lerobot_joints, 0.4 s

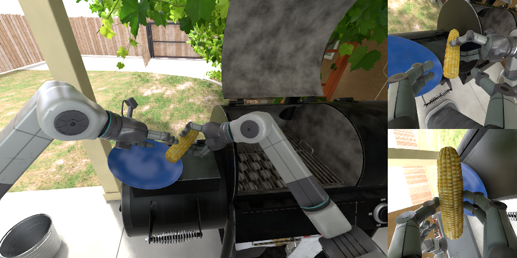R joints 46 27 -23 104 -114 72 -19, 604 -36 1116, 48 71 -52, -27 -44 -85, 40, tips 0 -30 145, 12 27 146, -12 27 146. L joints 66 39 -36 114 -109 80 -55, 534 45 1175, 48 -58 -65, -50 -80 34, 72, tips 0 45 146, 12 -43 146, -12 -43 146. Torso joints 264. Camera 149 -9 1461, 84 -9 -54, -10 -100 1
{"right_j1.pos": 46.4, "right_j2.pos": 27.0, "right_j3.pos": -22.9, "right_j4.pos": 104.2, "right_j5.pos": -114.4, "right_j6.pos": 71.8, "right_j7.pos": -19.0, "right_grip.pos": 32, "right_thumb_x.pos": 0.0, "right_thumb_y.pos": -29.6, "right_thumb_z.pos": 144.8, "right_index_x.pos": 11.5, "right_index_y.pos": 27.3, "right_index_z.pos": 146.4, "right_middle_x.pos": -11.5, "right_middle_y.pos": 27.4, "right_middle_z.pos": 146.5, "left_j1.pos": 65.6, "left_j2.pos": 39.3, "left_j3.pos": -36.2, "left_j4.pos": 114.5, "left_j5.pos": -108.6, "left_j6.pos": 79.5, "left_j7.pos": -55.4, "left_grip.pos": 57, "left_thumb_x.pos": 0.0, "left_thumb_y.pos": 45.3, "left_thumb_z.pos": 146.0, "left_index_x.pos": 11.5, "left_index_y.pos": -43.4, "left_index_z.pos": 146.5, "left_middle_x.pos": -11.5, "left_middle_y.pos": -43.4, "left_middle_z.pos": 146.5, "t1.pos": 263.5}

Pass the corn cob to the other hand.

{"right_j1.pos": 46.4, "right_j2.pos": 27.0, "right_j3.pos": -22.8, "right_j4.pos": 104.2, "right_j5.pos": -114.3, "right_j6.pos": 71.9, "right_j7.pos": -19.0, "right_grip.pos": 20, "right_thumb_x.pos": 0.0, "right_thumb_y.pos": -5.5, "right_thumb_z.pos": 136.8, "right_index_x.pos": 11.5, "right_index_y.pos": 6.9, "right_index_z.pos": 140.2, "right_middle_x.pos": -11.5, "right_middle_y.pos": 7.0, "right_middle_z.pos": 140.2, "left_j1.pos": 64.9, "left_j2.pos": 37.3, "left_j3.pos": -38.3, "left_j4.pos": 112.3, "left_j5.pos": -111.0, "left_j6.pos": 77.3, "left_j7.pos": -56.8, "left_grip.pos": 50, "left_thumb_x.pos": 0.0, "left_thumb_y.pos": 41.3, "left_thumb_z.pos": 145.0, "left_index_x.pos": 11.5, "left_index_y.pos": -38.4, "left_index_z.pos": 146.5, "left_middle_x.pos": -11.5, "left_middle_y.pos": -38.4, "left_middle_z.pos": 146.5, "t1.pos": 263.6}
